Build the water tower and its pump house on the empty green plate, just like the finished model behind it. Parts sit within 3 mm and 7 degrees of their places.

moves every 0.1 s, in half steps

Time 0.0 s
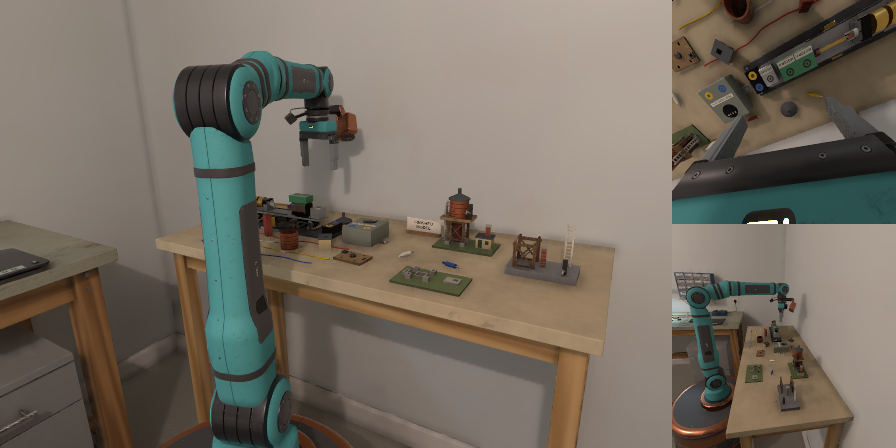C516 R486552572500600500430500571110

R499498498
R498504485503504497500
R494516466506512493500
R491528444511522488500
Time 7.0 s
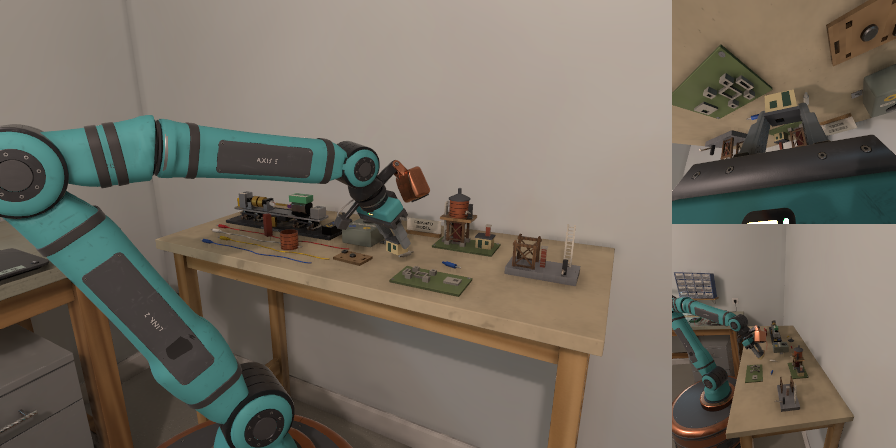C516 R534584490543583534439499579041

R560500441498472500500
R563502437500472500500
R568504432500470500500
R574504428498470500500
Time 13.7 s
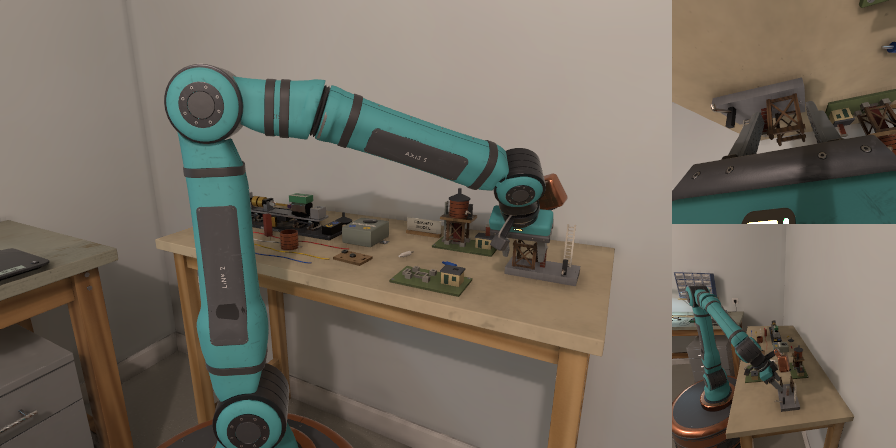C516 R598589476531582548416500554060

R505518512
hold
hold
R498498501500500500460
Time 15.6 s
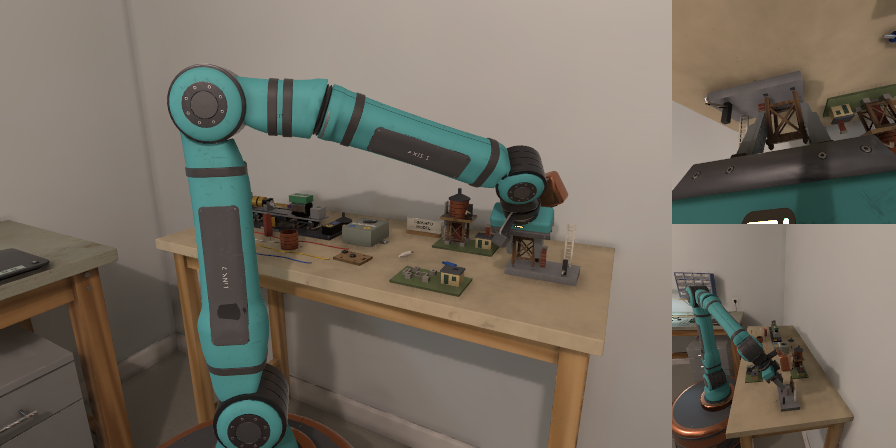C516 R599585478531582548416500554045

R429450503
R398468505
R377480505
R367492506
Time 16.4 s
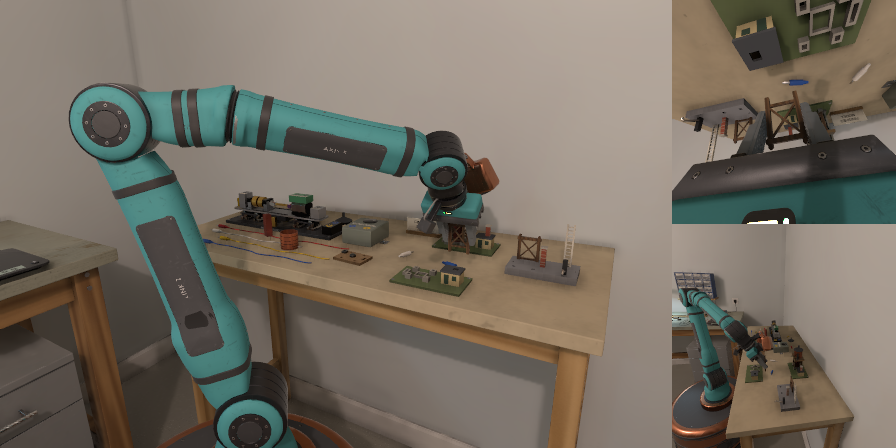C516 R561579479531582548416500554045

R390528504
R423536504
R456538502
R484528500
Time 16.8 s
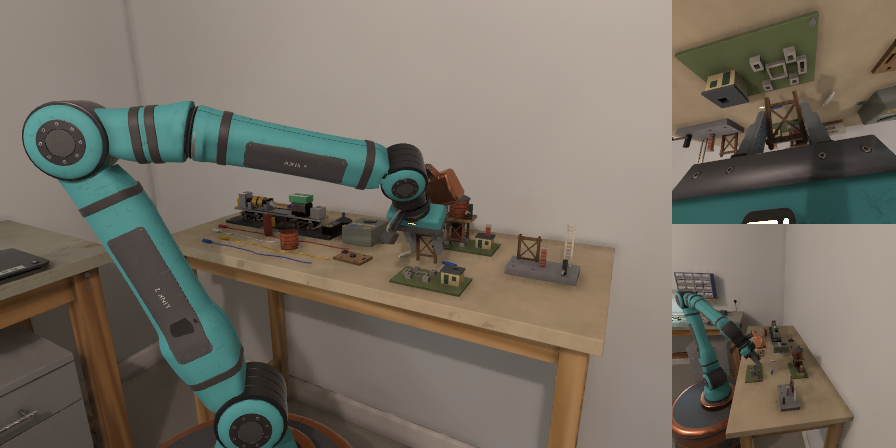C516 R547585480531582548416500554045

hold
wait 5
R500500498
hold
hold
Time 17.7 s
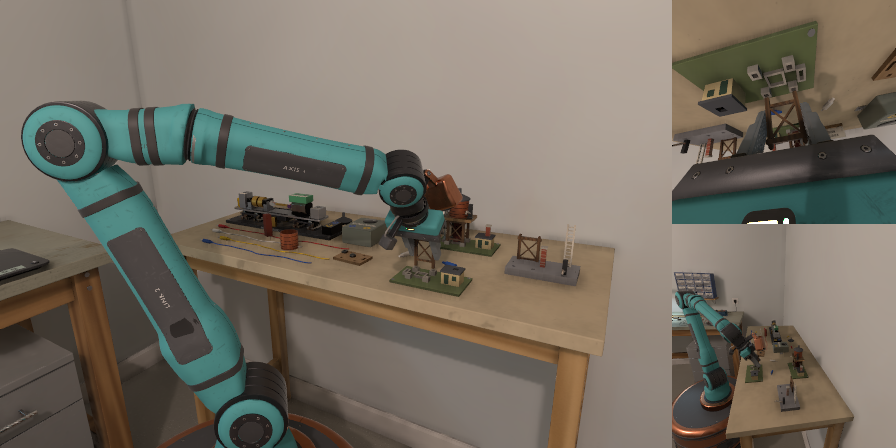C516 R546587480531582548416500554045

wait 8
R500500498
R500504498
R499508498
R499512498
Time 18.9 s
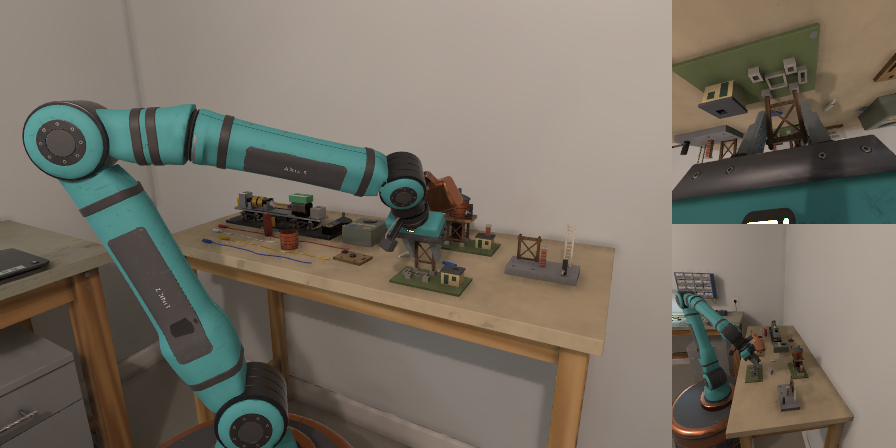C516 R546588480531582548416500554045

R498512500
R500512500
R500512500
hold
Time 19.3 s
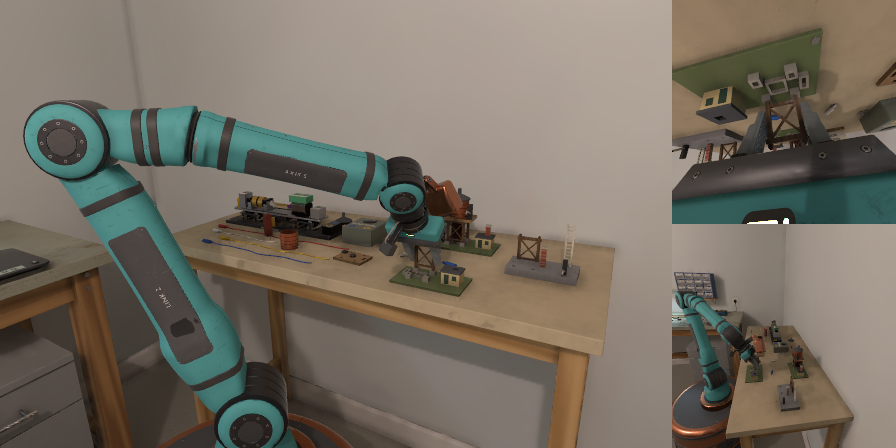C516 R546590480531582548416500554045

R499504498
hold
hold
R499500498498500500510
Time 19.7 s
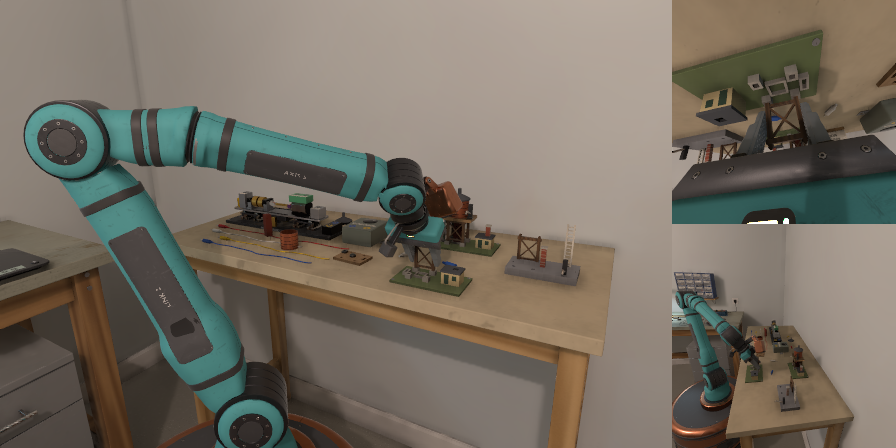C516 R546591480531582549416499554047

R500500500498500500507
hold
R500498500
R496488493
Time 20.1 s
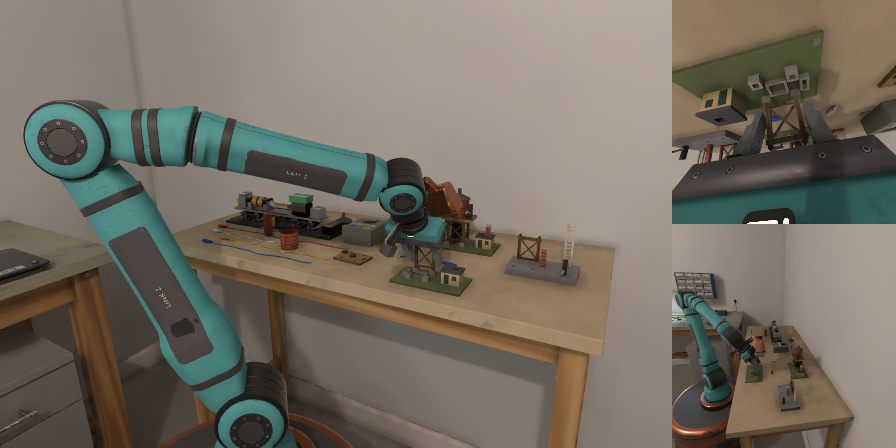C516 R546591480531582548416500554052

R486468480
R481450469
R481442460
R502444459
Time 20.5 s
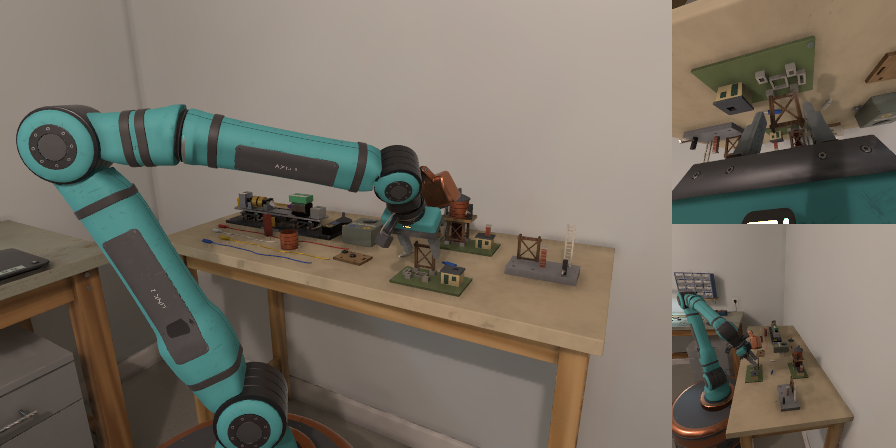C516 R544583475531582548416500554052

R544444464
R586448468
R617454476
R630460481500500500491
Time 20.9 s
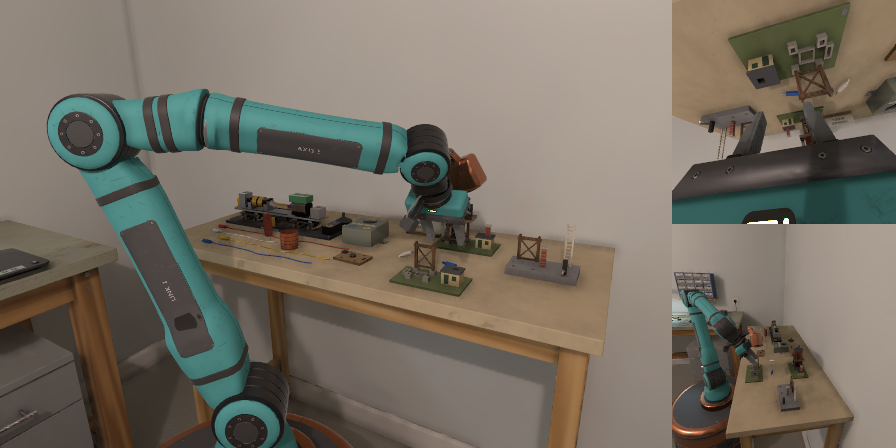C516 R557575470531582548416500554051

R637468487
R638474491500500498492
R639482495
R638490499500500498492
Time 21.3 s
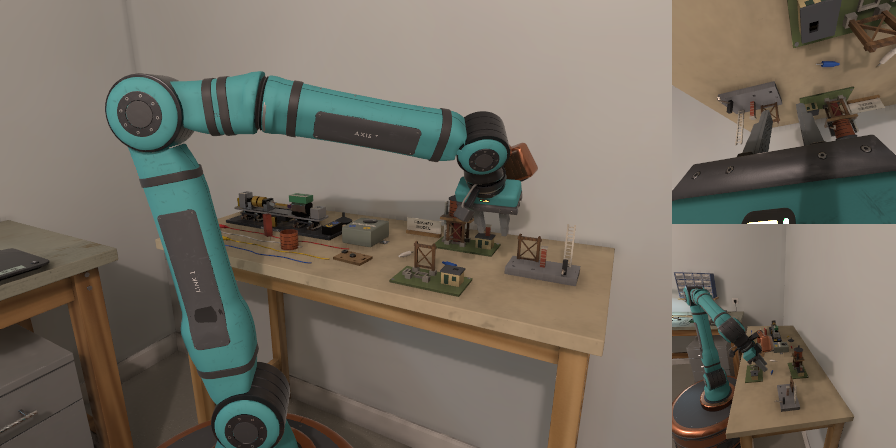C516 R581571469531582548416500554027

R637498505
R625510510
R605520516
R576524517
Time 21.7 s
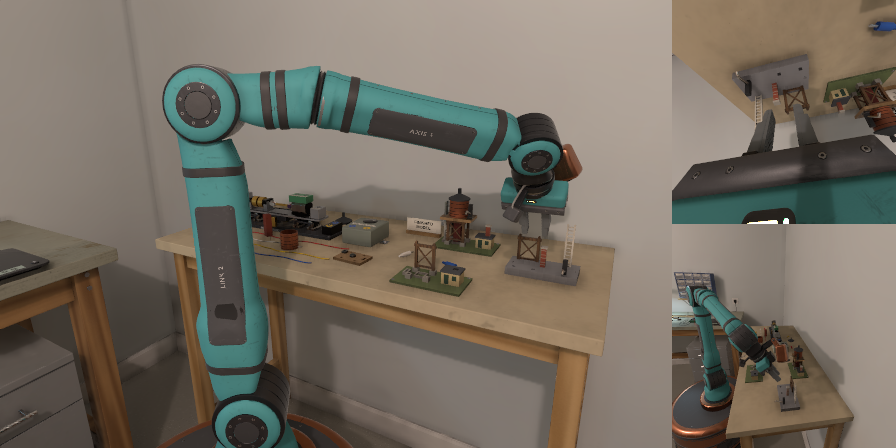C516 R602573470530582548416500554027

R546520514
R520514511
hold
hold
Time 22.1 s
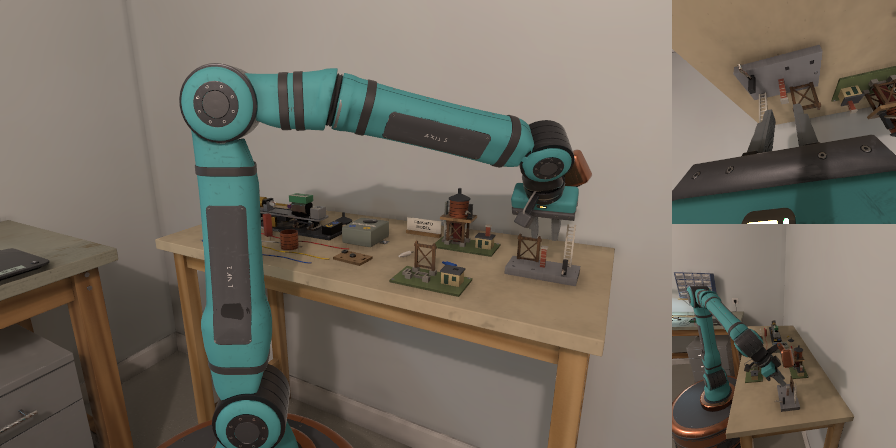C516 R607576472531582548416500554027

hold
R498498500
hold
R500504502
R504518509
R508534516
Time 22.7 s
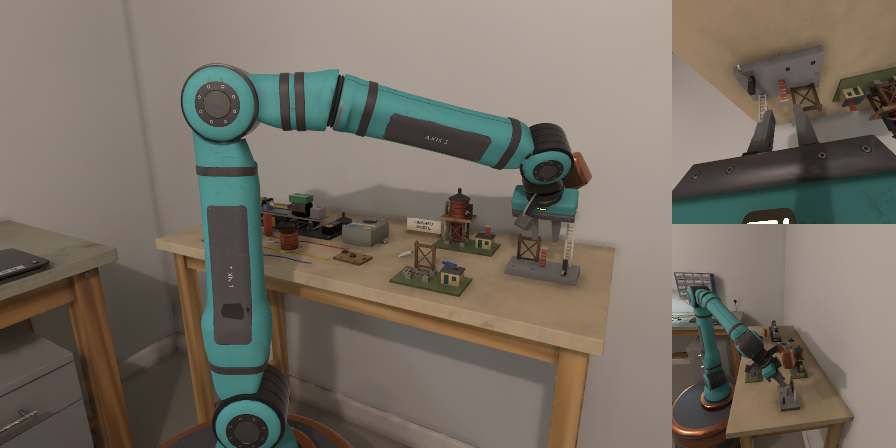C516 R607578473531582548416500554027

R513542524
R513542524
R511536521
R506526516
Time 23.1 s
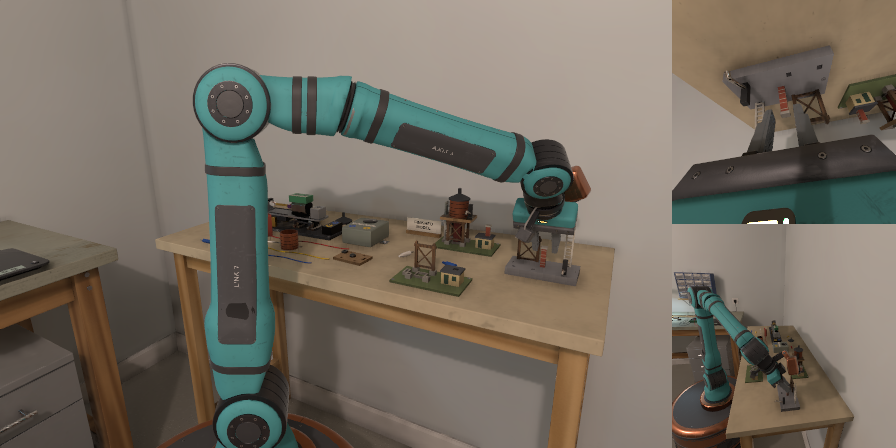C516 R610585477531582548416500554027

hold
R499502504
hold
R498498500502500500473
hold
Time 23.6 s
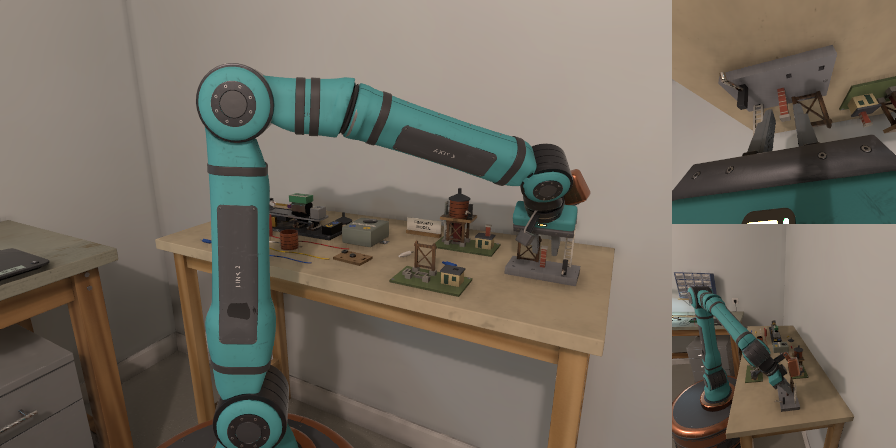C516 R610586478531582548416500554017

hold
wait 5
R496498501
hold
hold
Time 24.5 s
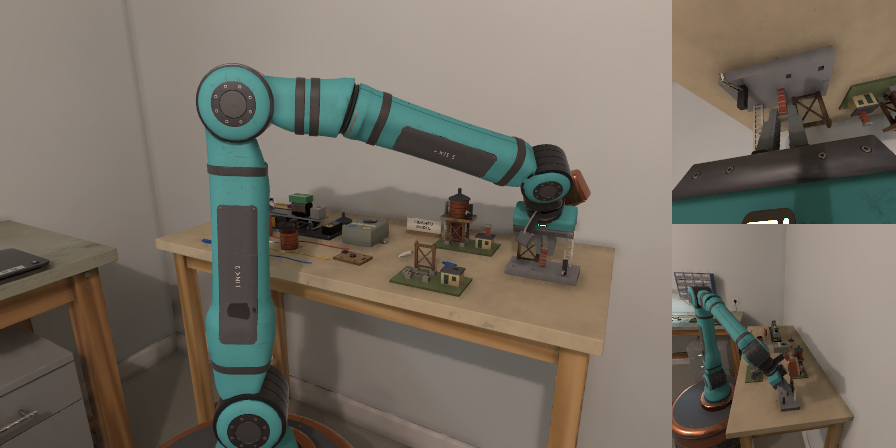C516 R610586477531582549416500554012

R496498501
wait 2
R496486501
R496472501
R496450501
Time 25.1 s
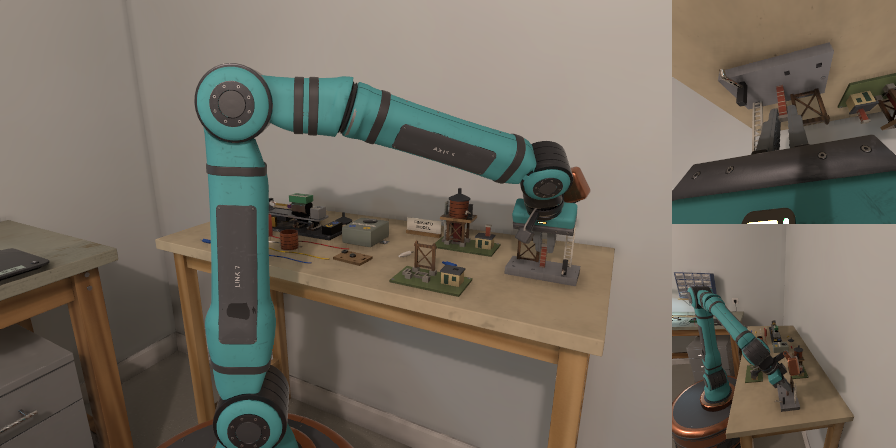C516 R610584478531582549416500554012

R490434498
R465434491
R434444484
R402458478
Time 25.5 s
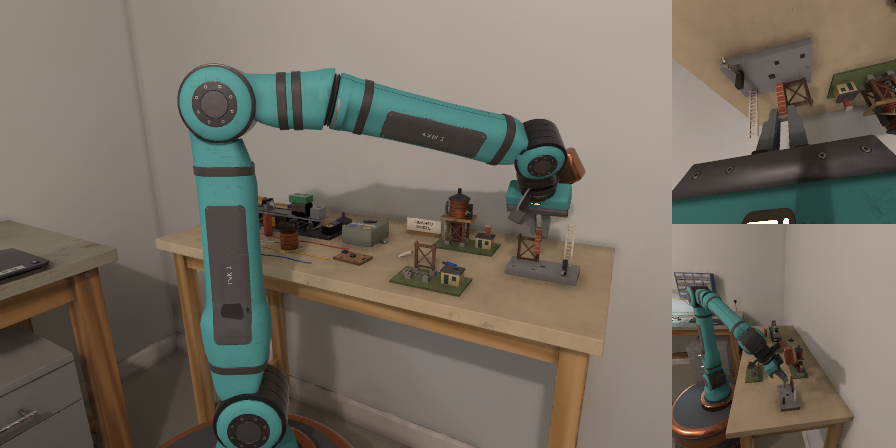C516 R604574476531582549416500554012

R383468473
R371480470
R368488469
R368494469
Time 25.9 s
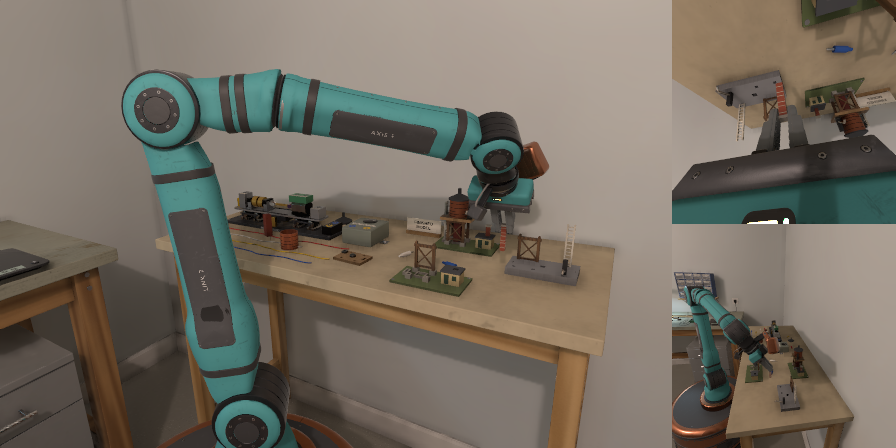C516 R582571471531581549416500554012

R371500470
R379510472498500501500
R395520474
R426530482
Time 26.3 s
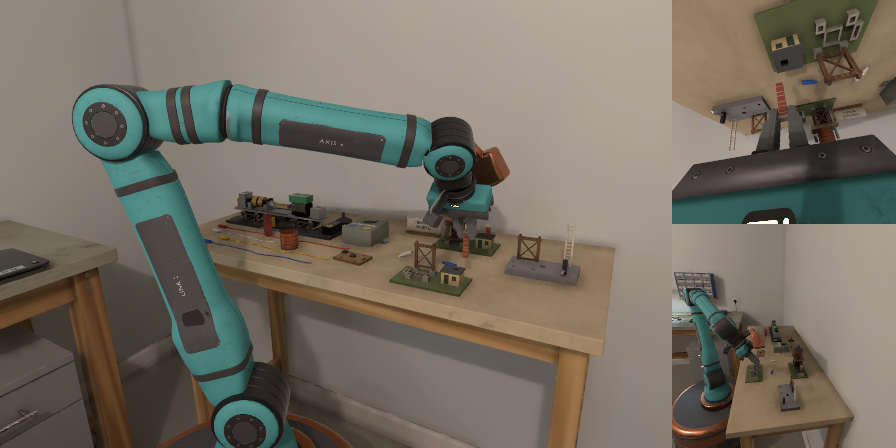C516 R563573467531582548416500554012

R457534489
R483526496
hold
hold
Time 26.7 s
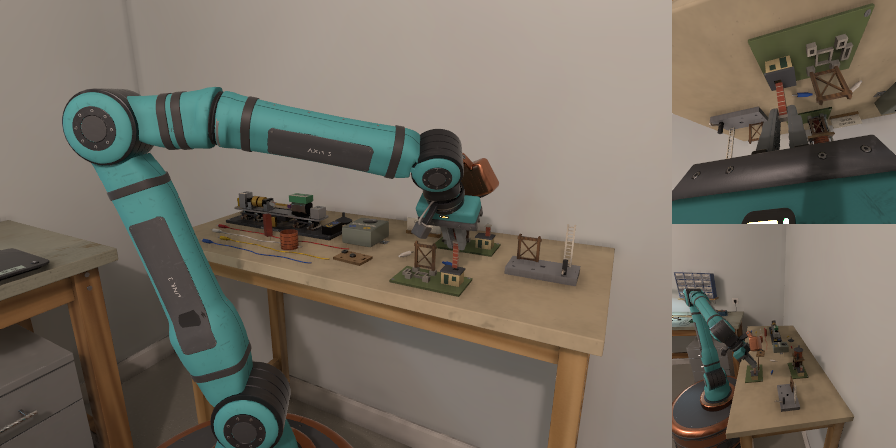C516 R559577466531582548416500554012

hold
hold
hold
R501498496
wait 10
R498500500
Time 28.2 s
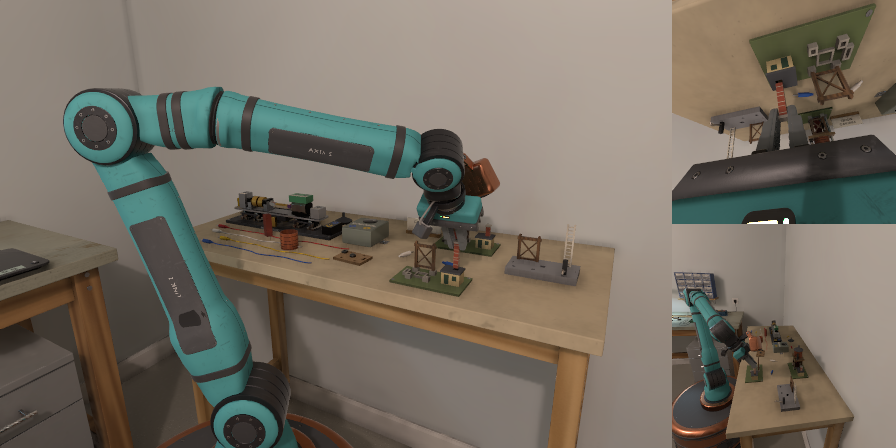C516 R560577466531582548416500554012

R500502500
R500506500
R500510500
R498512500
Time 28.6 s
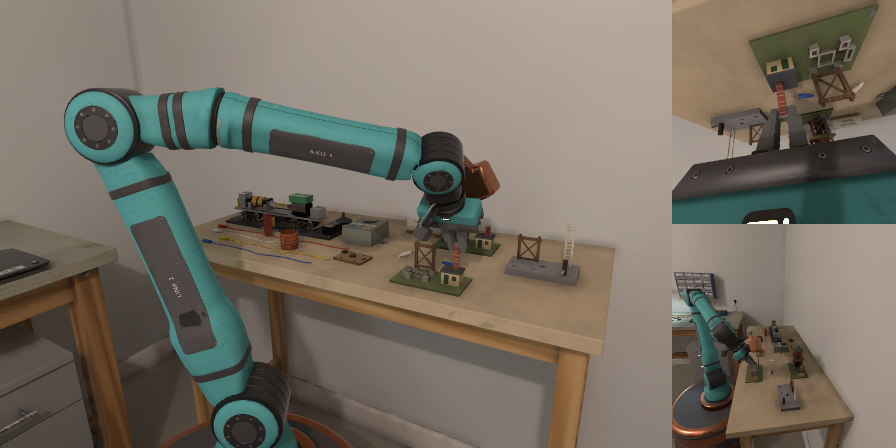C516 R560579466531582548416500554012

R498512500
R498512500
R499512498
R499512498
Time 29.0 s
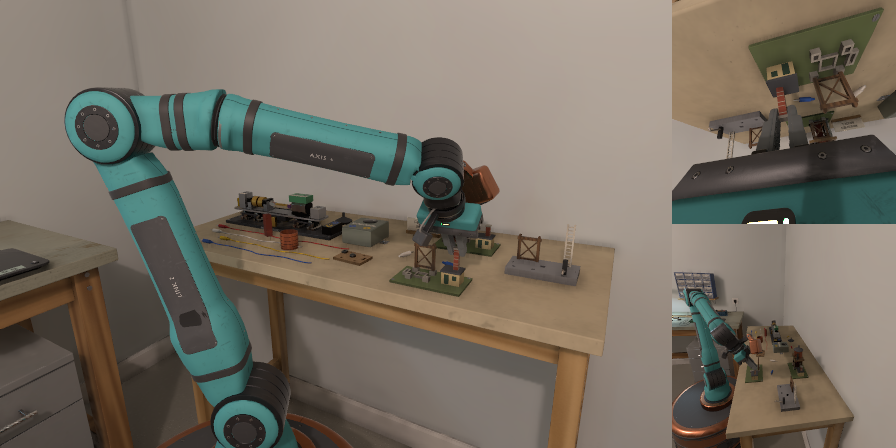C516 R560581466531582548416500554012

R499512498
R498512500
R498512500
R498512500
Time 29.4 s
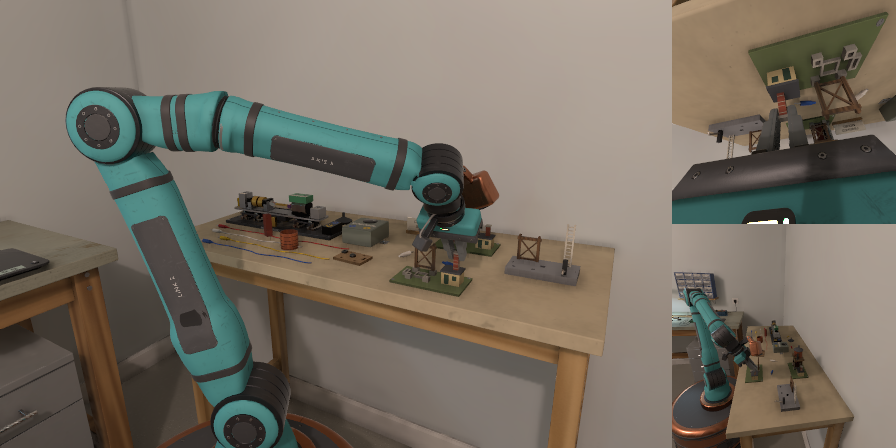C516 R560584466531582548416500554012

R499512498
R499512498
R499510498
hold
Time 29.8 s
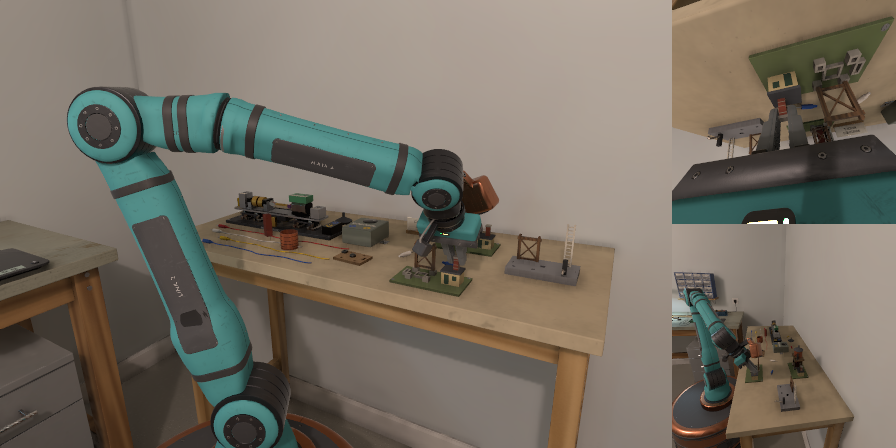C516 R560586466531582548416500554012

hold
hold
R498500500500500500510
R498500500500500500507
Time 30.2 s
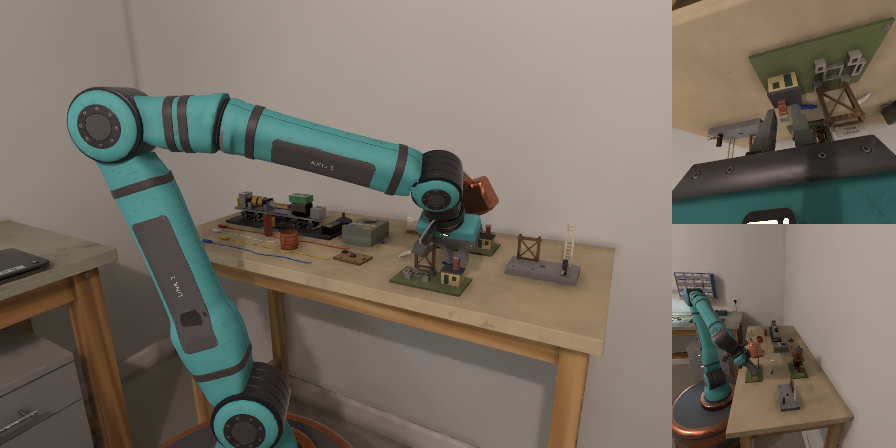C516 R560586466531582548416500554022

hold
hold
R496488493
R488470483
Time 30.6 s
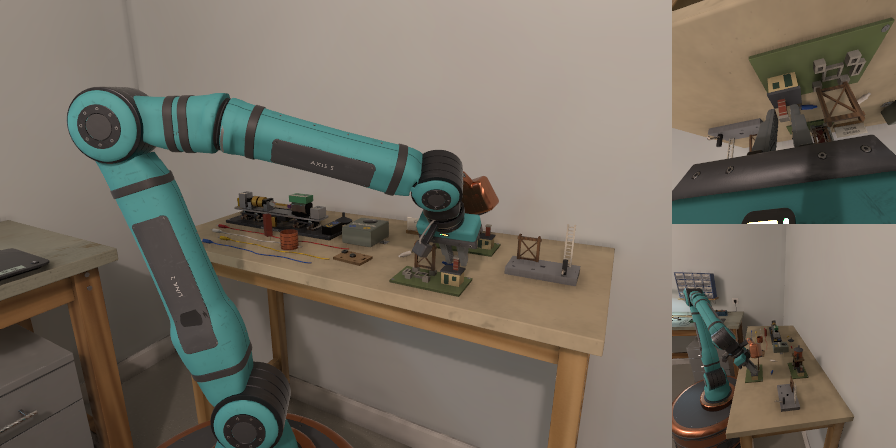C516 R560585465531582548416500554019

R481458479
R473458485500498500500
R462468503500494500500
R444474527500490500500
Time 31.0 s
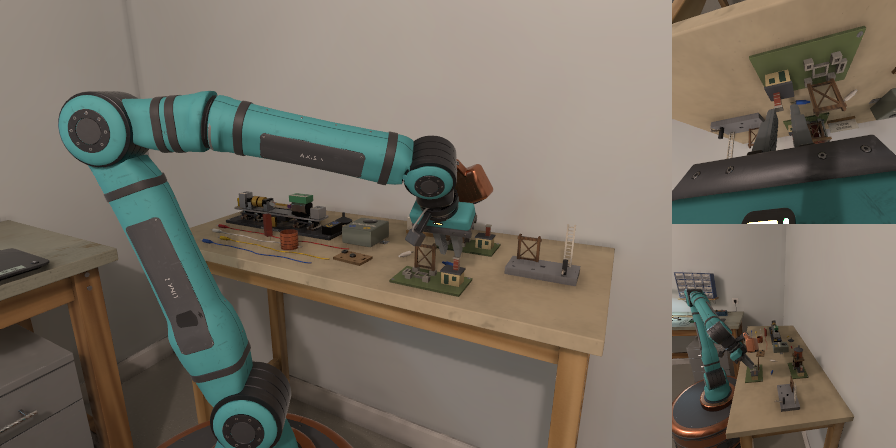C516 R555579464530582549415500552019

R421478553500486498500
R402482572502482499500
R391486584502478499503
R387490589502474500500
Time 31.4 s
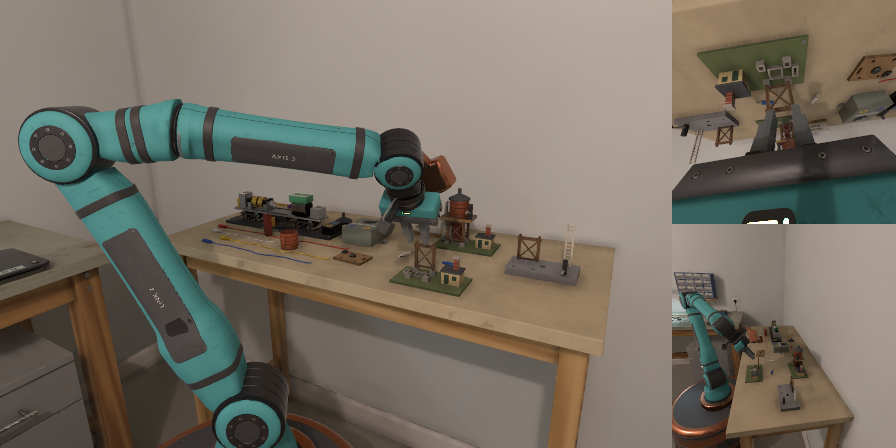C516 R539576476526582552410501543022

R387490591502472500504
R387492591502470500500
R389494592502468500504
R393494589504468501500
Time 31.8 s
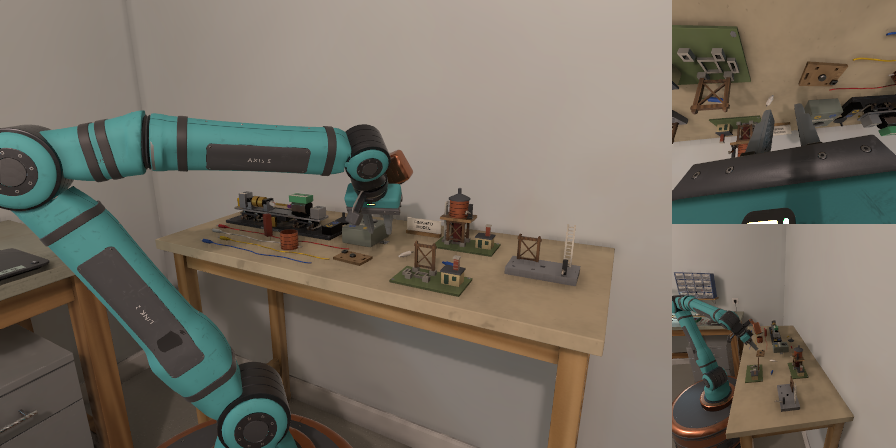C516 R520575492516582555404501527030

R396496587504468501500
R401496585504470501500
R404498581504470501500
R406498580504470501500
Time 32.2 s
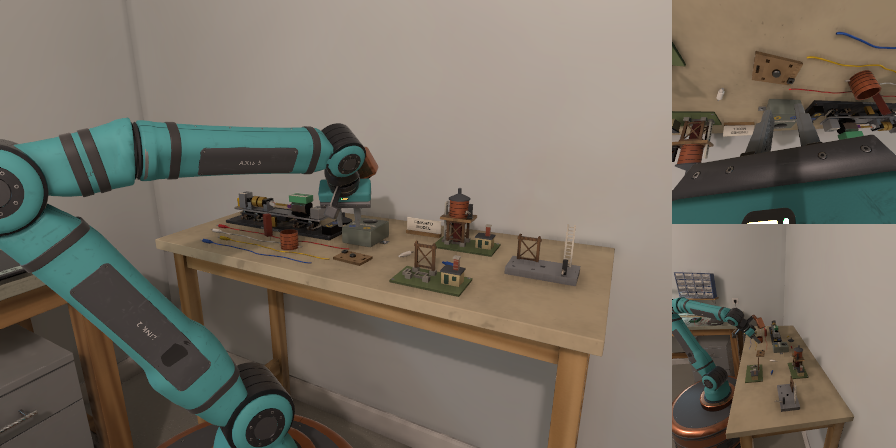C516 R503575506507581558401501510030

R408498580504472501503
R408498580502472500500
R408498580502472500500
R407500582501472502500
